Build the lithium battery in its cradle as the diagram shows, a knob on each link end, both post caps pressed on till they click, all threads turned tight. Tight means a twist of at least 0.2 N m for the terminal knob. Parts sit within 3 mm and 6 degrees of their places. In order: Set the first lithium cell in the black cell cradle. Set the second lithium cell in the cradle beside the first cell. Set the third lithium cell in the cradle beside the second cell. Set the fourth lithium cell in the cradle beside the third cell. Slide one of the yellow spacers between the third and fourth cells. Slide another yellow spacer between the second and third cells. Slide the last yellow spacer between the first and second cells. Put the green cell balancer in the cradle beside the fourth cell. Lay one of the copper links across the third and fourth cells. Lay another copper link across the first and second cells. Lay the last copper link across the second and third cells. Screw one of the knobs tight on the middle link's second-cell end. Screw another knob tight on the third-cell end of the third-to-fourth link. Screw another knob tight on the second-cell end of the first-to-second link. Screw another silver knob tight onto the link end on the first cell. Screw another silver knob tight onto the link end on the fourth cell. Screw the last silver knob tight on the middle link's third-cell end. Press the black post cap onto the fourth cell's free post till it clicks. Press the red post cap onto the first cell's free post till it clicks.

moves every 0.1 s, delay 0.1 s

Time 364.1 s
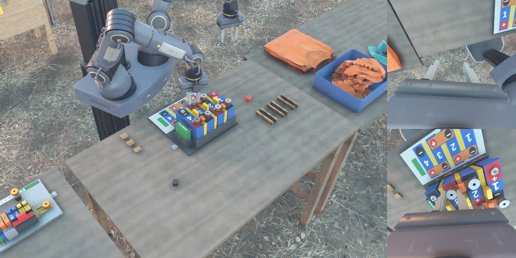C546 R500767550500600500597500523026e440663527 L541751643500600500407500464058e483654679

R499499500500557500500
R499499500500557500500
R499499500500557500500
R499499500501558500500
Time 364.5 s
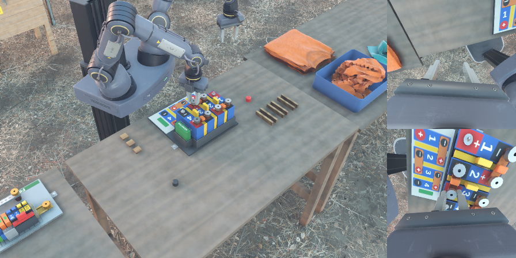C546 R500767550500600500583500444026e440660534 L541751643500600500407500464058e483654679

R499499500501558500500
R499499500501558500500
R499499500500558500500
R499499499501558500500
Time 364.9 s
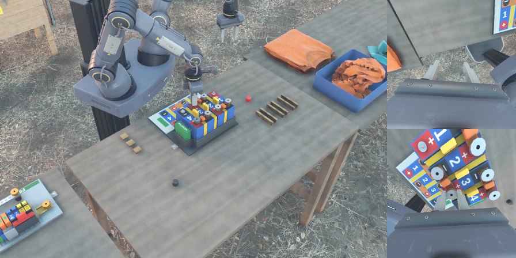C546 R500767550500600500515500401026e441657540 L541751643500600500407500464058e483654679

R499499499501558500500
R500499499500559500500
R500499499500559500500
R499499499500558500500e502497522
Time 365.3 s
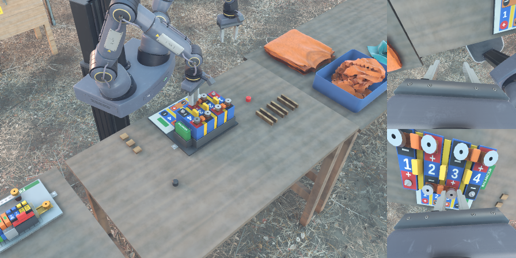C546 R500767550500600500436500423026e442656547 L541751643500600500407500464058e483654679

R499499499500558500500
R499499499500558500500
R499499499500558500500
R499499499500556500500
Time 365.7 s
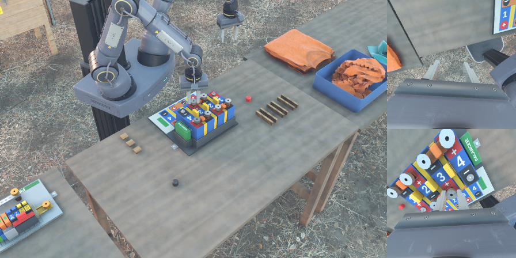C546 R500767550500600501400500496026e443655555 L541751643500600500407500464058e483655679

R499499499500546500500
R499499499500535500510
R499499499500519500506
hold
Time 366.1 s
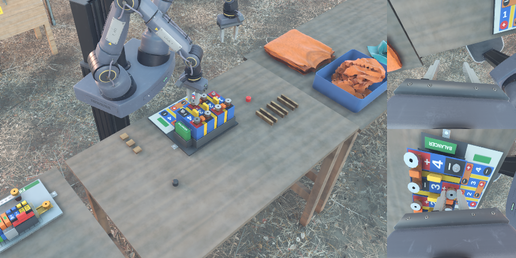C546 R500767550500600501420500559026e444655563 L541751643500600500407500464058e483655679

hold
hold
hold
hold
hold
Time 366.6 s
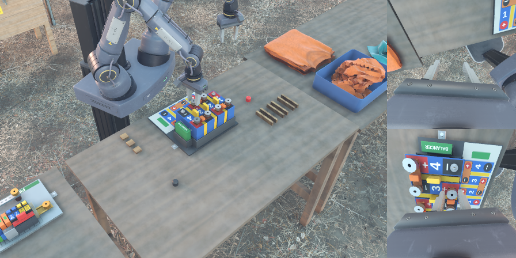C546 R500767550500600500423500564032e444655563 L541751643500600500407500464058e483655679

hold
R499499500499477500500
R499499500499454500500
R499499500500443500500
R499500499500441500500
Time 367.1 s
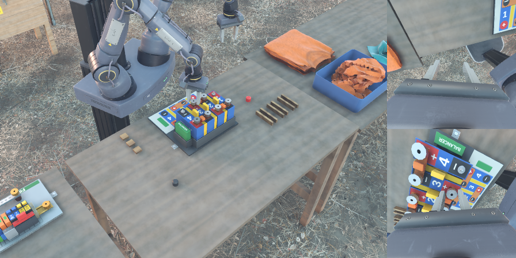C546 R500767550500600500404500527032e444654560 L541751643500600500407500464058e483655679

R499500500500441500500
R498499500500442500500
R498499500500443500500
R499500500500443500500
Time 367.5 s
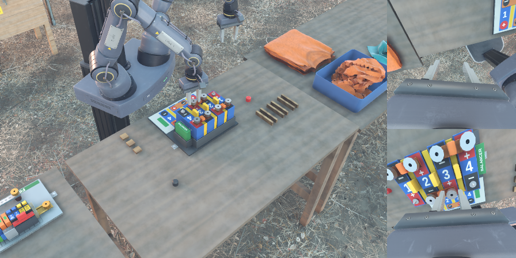C546 R500767550500600500416500446032e442655551 L541751643500600500407500464058e483655679

R499500500500443500500
R499499500500442500500
R499499500500442500500
R499500500500443499500
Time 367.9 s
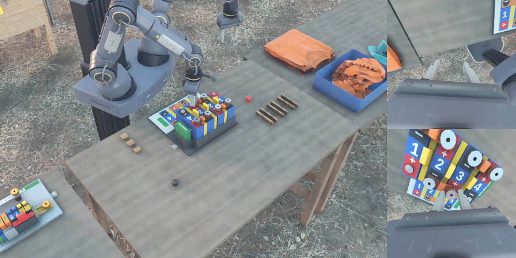C546 R500767550500600500483500401032e441657543 L541751643500600500407500464058e483655679

R499500500500442499500
R498499500500442500500
R499499500499442500500
R499500500499443500500
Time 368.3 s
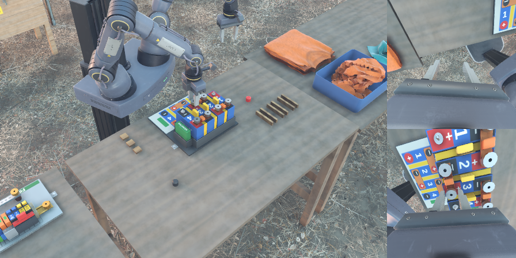C546 R500767550500600500562500422032e441659537 L541751643500600500407500464058e483655679

R499500500500442500500
R498499500500442500500
R498499500500442500500
R499500500500442500500
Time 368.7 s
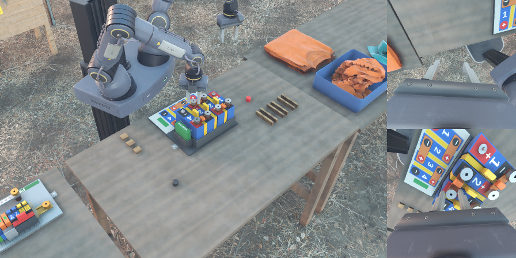C546 R500767550500600500600500495032e440661530 L541751643500600500407500464058e483655679

R499500500500443500500
R499500500500442499500
R499499500500442499500
R499499500500444500500
